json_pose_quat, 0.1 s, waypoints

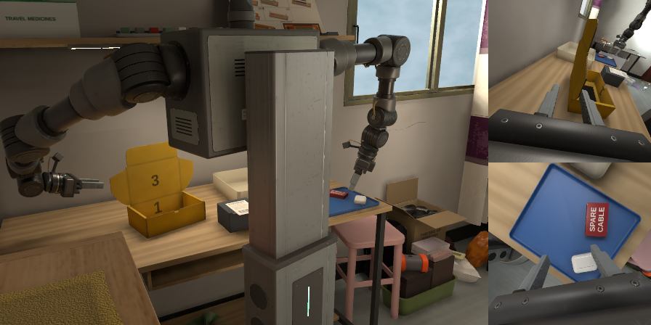R 154 -616 87, 29 19 -94, 53 -85 0, 75. L 601 214 171, -1 -97 -25, -100 0 2, 38. Base. Camera -725 619 593, 75 -60 -27, -63 -78 -3
{"right": {"position": [0.154, -0.616, 0.087], "rotation": [0.049, -0.946, -0.272, -0.169], "gripper": 0.075}, "left": {"position": [0.601, 0.214, 0.171], "rotation": [0.438, 0.563, -0.557, 0.426], "gripper": 0.038}, "base": [0.000, 0.000, 0.000]}

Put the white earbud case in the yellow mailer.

{"right": {"position": [0.137, -0.652, 0.062], "rotation": [0.041, -0.951, -0.267, -0.152]}, "left": {"position": [0.602, 0.214, 0.171], "rotation": [0.436, 0.565, -0.557, 0.424]}}
